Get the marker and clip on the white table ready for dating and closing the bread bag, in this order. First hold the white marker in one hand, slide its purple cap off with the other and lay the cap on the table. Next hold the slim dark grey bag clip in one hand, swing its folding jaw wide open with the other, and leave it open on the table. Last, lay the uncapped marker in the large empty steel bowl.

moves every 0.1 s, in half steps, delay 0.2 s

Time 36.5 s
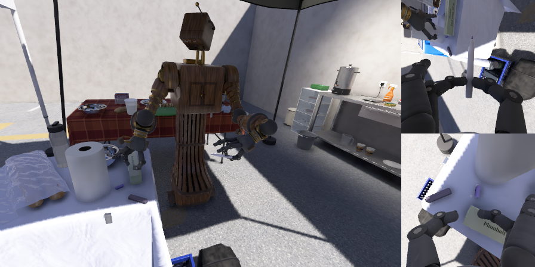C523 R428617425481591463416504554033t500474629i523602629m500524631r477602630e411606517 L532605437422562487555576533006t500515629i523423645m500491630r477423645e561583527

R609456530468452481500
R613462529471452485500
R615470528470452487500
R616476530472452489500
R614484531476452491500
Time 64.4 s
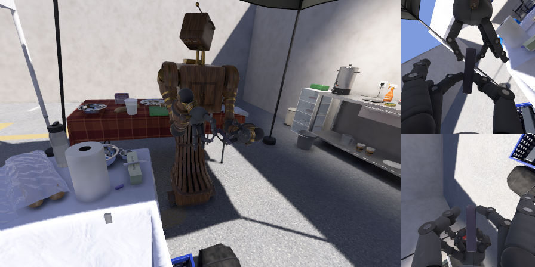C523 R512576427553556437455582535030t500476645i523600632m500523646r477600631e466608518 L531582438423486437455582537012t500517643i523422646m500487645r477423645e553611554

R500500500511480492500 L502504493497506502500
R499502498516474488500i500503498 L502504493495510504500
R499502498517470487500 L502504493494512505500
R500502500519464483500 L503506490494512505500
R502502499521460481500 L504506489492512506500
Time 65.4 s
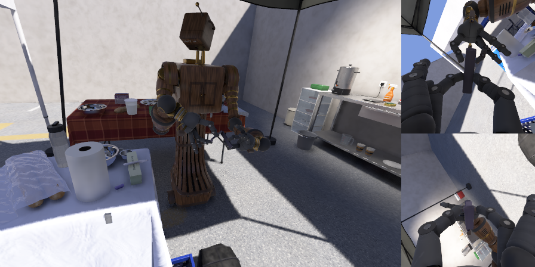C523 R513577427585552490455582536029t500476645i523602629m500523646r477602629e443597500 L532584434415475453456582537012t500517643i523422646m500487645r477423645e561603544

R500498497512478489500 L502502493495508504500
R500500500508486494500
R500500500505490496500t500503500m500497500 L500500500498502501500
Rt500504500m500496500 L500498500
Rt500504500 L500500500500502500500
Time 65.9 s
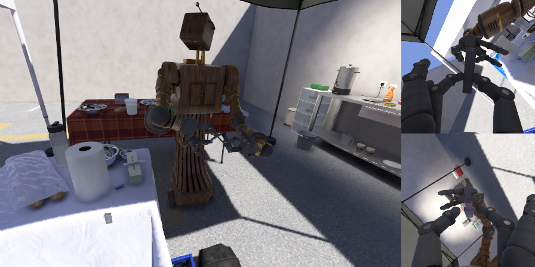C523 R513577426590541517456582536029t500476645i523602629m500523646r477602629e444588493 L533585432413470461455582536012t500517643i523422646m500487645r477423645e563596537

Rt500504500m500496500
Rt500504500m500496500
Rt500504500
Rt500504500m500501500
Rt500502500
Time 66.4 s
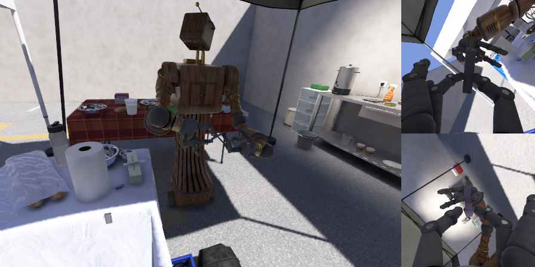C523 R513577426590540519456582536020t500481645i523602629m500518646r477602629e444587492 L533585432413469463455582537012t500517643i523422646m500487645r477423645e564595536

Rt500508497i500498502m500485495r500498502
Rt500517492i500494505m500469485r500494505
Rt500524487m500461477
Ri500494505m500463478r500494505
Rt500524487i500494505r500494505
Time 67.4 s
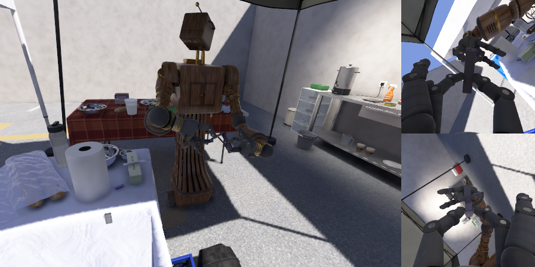C523 R513577426590540519456582536013t500485644i523591639m500516646r477591639e444587492 L533585432413469462455582537012t500517643i523422646m500487645r477423645e564595537

Lt500502500m500498500
Ri500496502r500499500 Lt500503500m500498500
Lt500504500m500498500
Lt500509500i500488493m500491500r500489494
Rt500522489i500497502r500497501 Lt500508501i500483490m500490500r500486493
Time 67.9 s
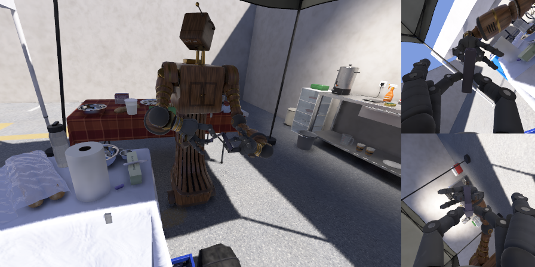C523 R513577426590540519456582536013t500485644i523584642m500516646r477584642e444587492 L533585432413469463456582537020t500520644i523422646m500482646r477423645e564595537

Ri500497501r500496502 Lt500505501i500482489m500493500r500482490
Rr500495502 Li500487491m500498500r500488492
Rm500464480r500495502 Li500491493r500489492
Ri500497501 Lr500493494
L501498502i500496496r500495496
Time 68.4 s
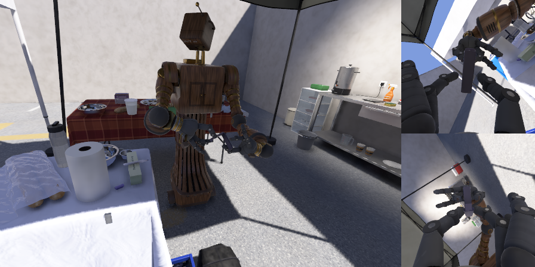C523 R513577426590540519456582536013t500485644i523580644m500516646r477580644e444587492 L533585432413469463456582537036t500527645i523402633m500474646r477404635e564595537

L510502507
R498500501 L523506513i500498498r500497497
R489506498493498500500 L540512522i500496496r500498498
R475514494482496503500 L557514532i500496496
R447524487468492507500 L570520535r500498498
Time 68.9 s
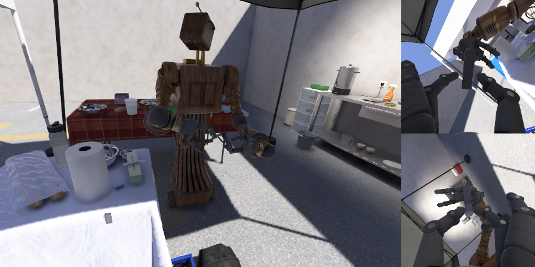C523 R512578426589541519455583533013t500485644i523578645m500516646r477578645e443587492 L538587434413469462456582537036t500528645i523400632m500474646r477399631e566597539

R424534483453488511500 L571524534
R405540477444484515500 L562520528r500497497
R394542473441480518500 L547514522
R387540471442476519500 L531510514
R385538472444474522500 L518506511
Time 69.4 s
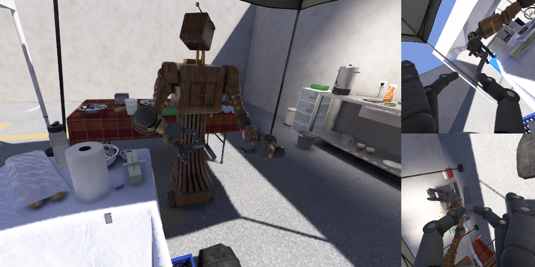C523 R494587421583554509446584495013t500485644i523578645m500516646r477578645e434588493 L554592442413469462456582537036t500528645i523400632m500474646r477399631e575600544

R385536472445470524500 L509502506
R387536473448468527500
R391536473451464528500
R395540475453462531500
R402542477456460531500
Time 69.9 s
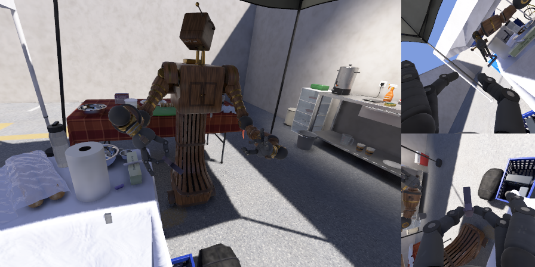C523 R462598413568573497439554442013t500485644i523578645m500516646r477578645e418586494 L558593444413469462456582537036t500528645i523400632m500474646r477399631e578600545

R410544481459458532500
R428544485466458531500
R444546490472464529500
R465546494479472521500
R478546497487480515500
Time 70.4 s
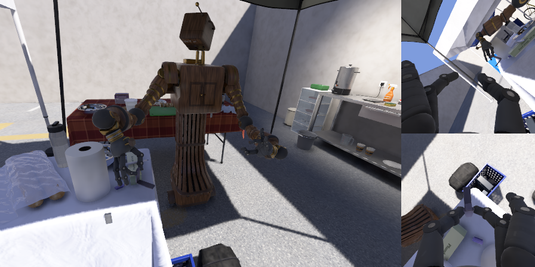C523 R438610407548587490460511409013t500485644i523578645m500516646r477578645e410583495 L557593444413469463456582537036t500528645i523400632m500474646r477399631e578600545

R489540498493490508500
R497536500498496504500
R500528500
R500518500
R498512501
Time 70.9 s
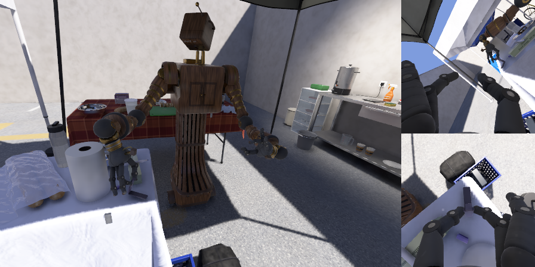C523 R433622406541590488472500404013t500485644i523578645m500516646r477578645e410586497 L557593444413469463456582537036t500528645i523400632m500474646r477399631e578600545

R500508503
R501504502
hold
hold
hold
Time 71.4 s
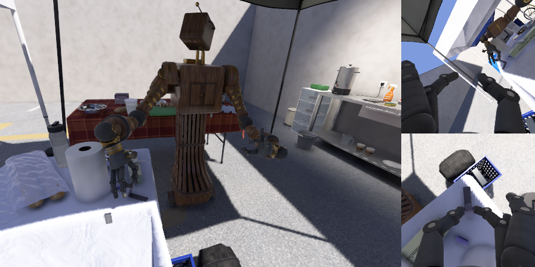C523 R433624406541590487471500404013t500485644i523578645m500516646r477578645e411587498 L557593444413469463456582537036t500528645i523400632m500474646r477399631e578600545

hold
Rt500517492m500471486
Rt500506498m500490497
Rt500499500m500501500
Rt500498500m500502500
Rt500497500m500503500
Rt500496500m500503500
Rt500487500i500512494m500511500r500512494
R500498500i500517491m500509500r500514492
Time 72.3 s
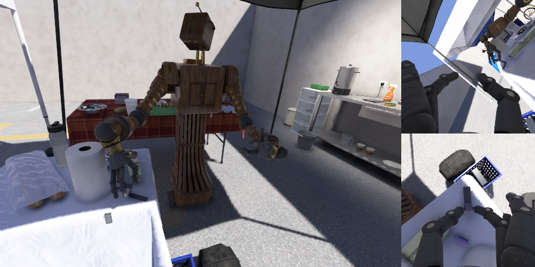C523 R433625406541591487471500404019t500482644i523578645m500519646r477578645e411587498 L557593444413469463456582537036t500528645i523400632m500474646r477399631e578600545

Ri500518489r500514492
Rt500496500i500512491r500513491
Ri500509493r500510493
Rt500499501i500506495r500509493
Ri500504497
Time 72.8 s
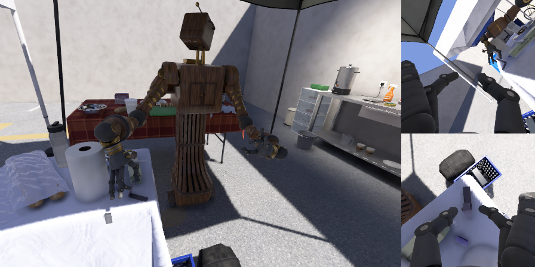C523 R433625406541591487471500404041t500470644i523597634m500529646r477596635e411587498 L557593444413469463456582537036t500528645i523400632m500474646r477399631e578600545

Ri500501499
Ri500502498
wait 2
R500496500 L500494500
R500484500e498486501 L500484500e500486500
R500466500e498468501 L500468500e498470501
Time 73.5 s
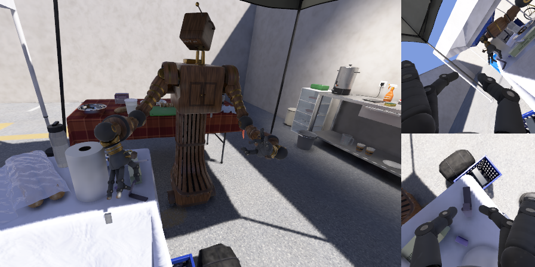C523 R433625406541591487471500404042t500469645i523601631m500529646r477602629e411587498 L557593444413469463456582537036t500528645i523400632m500474646r477399631e578600545

R498452501e497458500 L500454503e500462503
R500448503e497458500 L500448503e500462503
R501454502e498460501 L500456500e500462503
R500462500e500462500 L500462500e500462500
R500464500e500462500 L500462500e500462500
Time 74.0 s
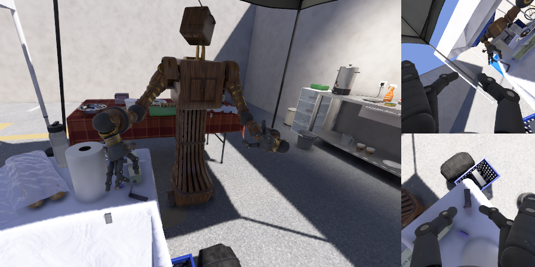C523 R433614406541590487471499404042t500469645i523601631m500529646r477602629e410579498 L557583444413469462456582537036t500528645i523400632m500474646r477399631e578592545

R500462500e500462500 L500462500e500462500
R500462500e500462500 L498462501e500462500
R500466500e500462503 L500466503e500462500
R501478502e500468503 L500478500e500464500
L500494500
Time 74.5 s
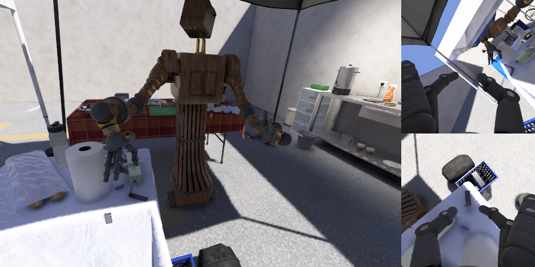C523 R433603406541590487471499404042t500469645i523601631m500529646r477602629e411566497 L557572444413469463456582537036t500528645i523400632m500474646r477399631e578580545

L500500500
hold
hold
hold
R503504513498506504500t500505500i500502498m500496500
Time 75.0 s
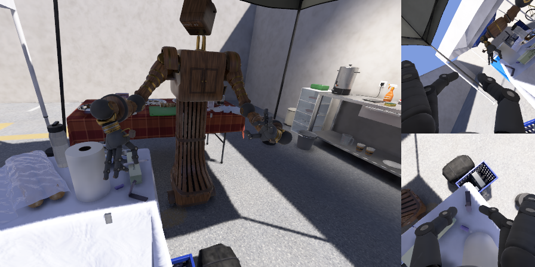C523 R433602406541591488471500404042t500469645i523601631m500529646r477602629e411564498 L557571444413469463456582537036t500528645i523400632m500474646r477399631e578577545

R509510528498514507500
R514516547496522511500t500505500m500496500
R517518558494528515500t500504500m500496500
R518522569492538516500t500507498i500501499m500491498r500499501
R518522577489548516500t500502500i500502498m500498500r500500499
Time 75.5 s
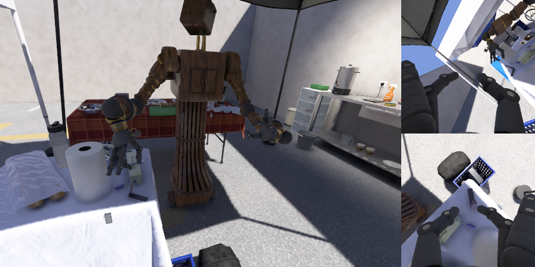C523 R435605413532593480460495409033t500474645i523600631m500525646r477602629e407571505 L557571443413469463456582537036t500528645i523400632m500474646r477399631e578577545

R513520580488556511500t500509497i500501499m500488496r500497503
R507514578488562507500t500499500i500504496m500502501r500501499
R502512572487566503500t500498501i500504496
R497510565486568498500
R494508558487568493500r500503498
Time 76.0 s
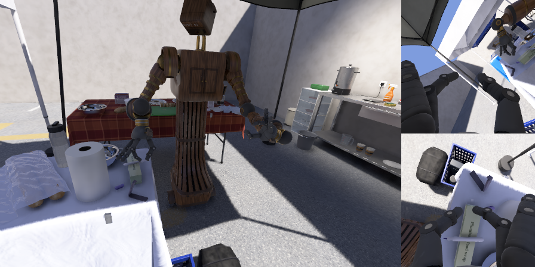C523 R437610433506592460422480441020t500480644i523599632m500517645r477602630e401585528 L557571444413469463456582537036t500528645i523400632m500474646r477399631e578577545

R492506552487568490500
R490508546489568488500r500502498
R488508540490568487500
R487508535493568488500
R487508530495566486500
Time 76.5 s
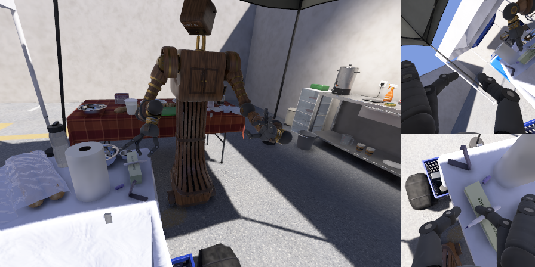C523 R435613448484587453401484503027t500477645i523599632m500521646r477603629e404594544 L557571444413469463456582537036t500528645i523400632m500474646r477399631e578577545

R489512526495566486500
R490514523496568488500
R491516517497568490500
R491518512498564491500
R493524508500554493500
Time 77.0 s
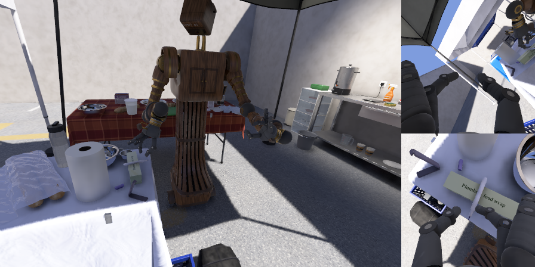C523 R431616456468587464422497563027t500477645i523599632m500522646r477603629e414598548 L557571444413469463456582537036t500528645i523400632m500474646r477399631e578577545

R491530502501540494500
R489534498502526499500
R488534497500512500500
R492528496
R493522498
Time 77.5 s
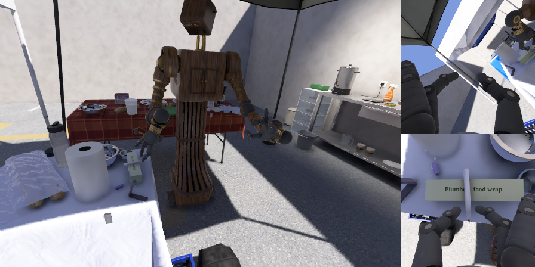C523 R428624457460589478452500588027t500477645i523599632m500522646r477603629e420599545 L557571444413469462456582537036t500528645i523400632m500474646r477399631e578577545

R497514500
R497506500
hold
hold
hold
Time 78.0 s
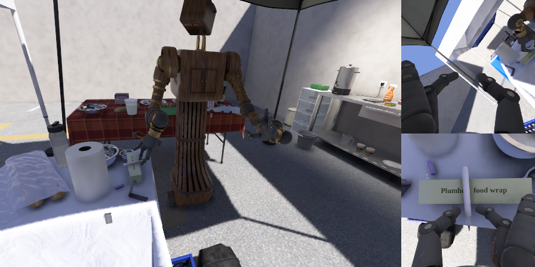C523 R427628456460589478452501588027t500477645i523599632m500522646r477603629e420599546 L557571444413469463456582537036t500528645i523400632m500474646r477399631e578577545

Rt500505500i500503497m500496500
hold
Rt500505500m500496500
Rt500505500m500496500
Rt500505500m500496500
Rt500505500m500496500
Rt500505500m500496500
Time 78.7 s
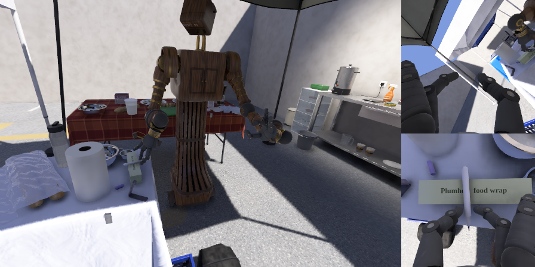C523 R427628456460589478452501588018t500482645i523599633m500517646r477603629e419599546 L557571444413469463456582537036t500528645i523400632m500474646r477399631e578577545

Rt500505500m500496500
Rt500502499m500498499
Rt500506497i500502498m500490496r500497503
Rt500510495i500499501m500483492r500494505
Rt500512494i500496503m500481491r500494505
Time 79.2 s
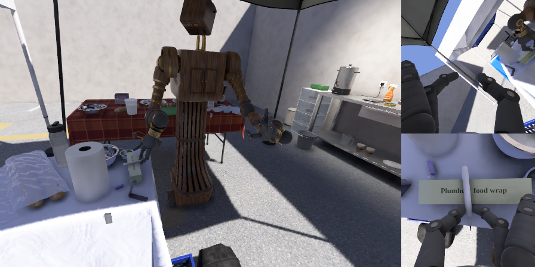C523 R427628456460589478452501588010t500487645i523599633m500514647r477603629e419599546 L557571444413469463456582537036t500528645i523400632m500474646r477399631e578577545

Rt500512495i500494504r500494505
Ri500494504m500481492r500494505
Ri500493504r500494505
Ri500493504r500494504
Ri500493504r500496503
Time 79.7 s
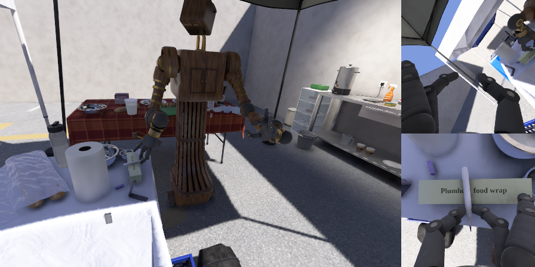C523 R427628456460589478452501588007t500488644i523592637m500513646r477595635e419599546 L557571444413469463456582537036t500528645i523400632m500474646r477399631e578577545

R501492502i500493504r500497502
R501478502i500493504r500497502
R487462503501492504500i500494503r500499501
R459448506503474513500
R427450513509462521500
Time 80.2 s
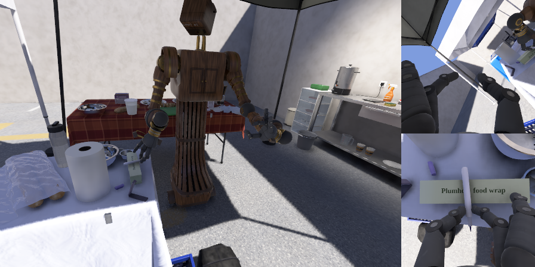C523 R427626456460589478452501588007t500488644i523582643m500513646r477589640e419599545 L557571444413469463456582537036t500528645i523400632m500474646r477399631e578577545

R399464516518462527500
R382478520525470526500
R377490526531482521500
R378498535536492518500
R382502543537498515500
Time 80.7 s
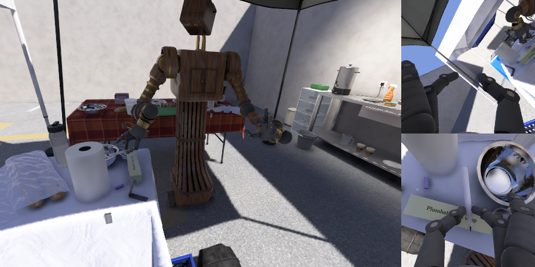C523 R402615460449583477430476567007t500488644i523579645m500513646r477587641e386583546 L557571444413469463456582537036t500528645i523400632m500474646r477399631e578577545

R389504549536504510500
R400506554533506507500
R416514549528508504500
R438524540522506503500
R459536529515504503500
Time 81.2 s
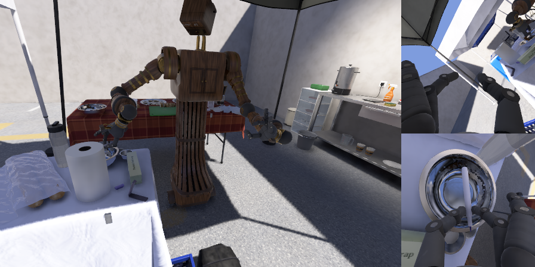C523 R374616472441581502434450556007t500488644i523579645m500513646r477587641e366561545 L557571444413469463456582537036t500528645i523400632m500474646r477399631e578577545

R478550514507502502500
R492554506503502500500
R500544503
R500530500
R502524499
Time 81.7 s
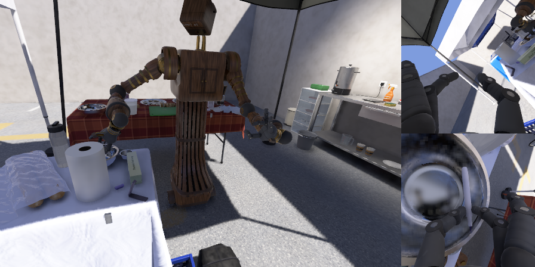C523 R364627479440579514437442552007t500488644i523579645m500513646r477587641e367563548 L557571444413469463456582537036t500528645i523400632m500474646r477399631e578577545

R500520500
R501516502
R500510500
R500506500
hold
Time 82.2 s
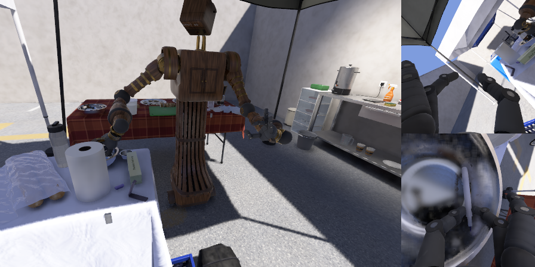C523 R364635479440579514437442552007t500488644i523579645m500513646r477587641e371570550 L557571444413469463456582537036t500528645i523400632m500474646r477399631e578577545

hold
Rt500509496i500499500m500485493
Rt500503499m500494498
Rt500499500i500501500m500501500r500501500
Rt500498500i500501500m500502500
Rt500497500m500503500
Rt500496500m500503500
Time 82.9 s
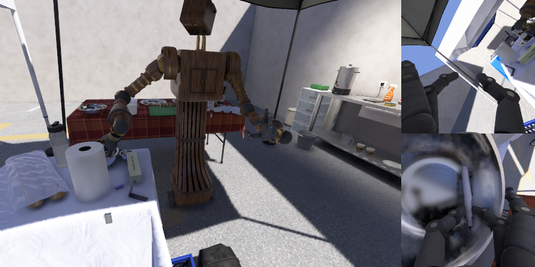C523 R364635479440579514437442552009t500487645i523578645m500514646r477587641e372570550 L557571444413469463456582537036t500528645i523400632m500474646r477399631e578577545

Rt500494500i500511494m500504500r500507495
Ri500514492r500511492
Ri500517489r500511492
Ri500513491r500508493
Ri500510492r500505496
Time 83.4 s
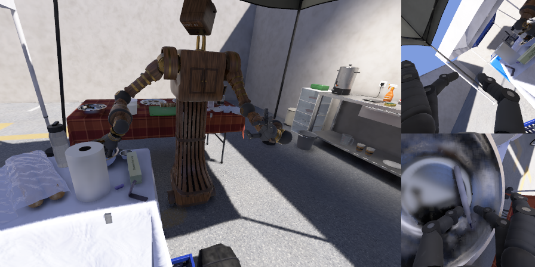C523 R364635479440579514437442552020t500481645i523587641m500518646r477593637e372570550 L557571444413469463456582537036t500528645i523400632m500474646r477399631e578577545

Ri500506495r500503497
hold
Ri500502498r500503497
R500496500r500504496
R500486500r500504496
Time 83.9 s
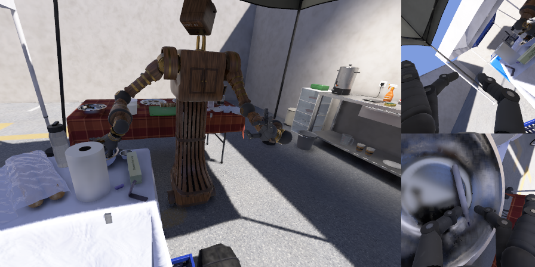C523 R364635479440579514437442552022t500480645i523601630m500519647r477600632e372570550 L557571444413469463456582537036t500528645i523400632m500474646r477399631e578577545

R500472500t500496500m500503500
R494450492497500502500t500488500m500511500
R487434483490500507500m500511500
R481440472487500513500
R478456464485500514500
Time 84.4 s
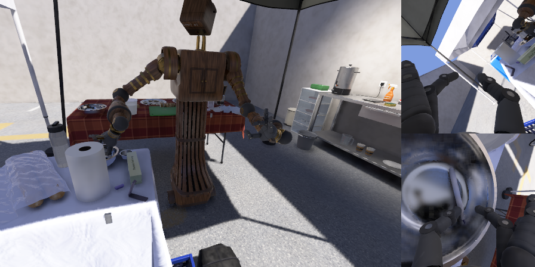C523 R363629478439578513437442553029t500476645i523602629m500522647r477600632e368565548 L557571444413469463456582537036t500528645i523400632m500474646r477399631e578577545

R481472469487500510500
R487484480490500507500
R493492490
hold
hold
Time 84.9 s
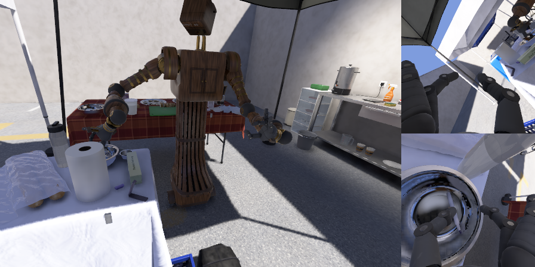C523 R358618470431573504443443560045t500468645i523602629m500530647r477600632e365559545 L557571444413469463456582537036t500528645i523400632m500474646r477399631e578577545

hold
R508492497498496501500t500492500m500508500
R518482494495492504500t500488500m500512500
R533466485491486504500m500511500
R547452476486480505500
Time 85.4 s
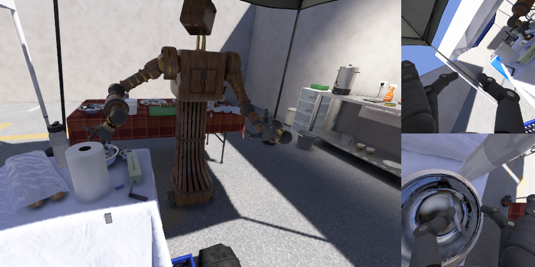C523 R359617469431572502442443559052t500465645i523602629m500534647r477600632e365559545 L557571444413469463456582537036t500528645i523400632m500474646r477399631e578577545

R553446474484476505500t500496500
R553446474484476505500
R546454478486480505500
R534464482489486506500
R522476489492490503500
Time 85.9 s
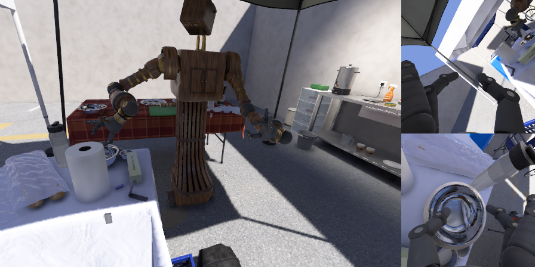C523 R372603462429567479434448554069t500456645i523602629m500542647r477600632e364557545 L557571444413469463456582537036t500528645i523400632m500474646r477399631e578577545

R514486492496494501500
hold
hold
hold
hold
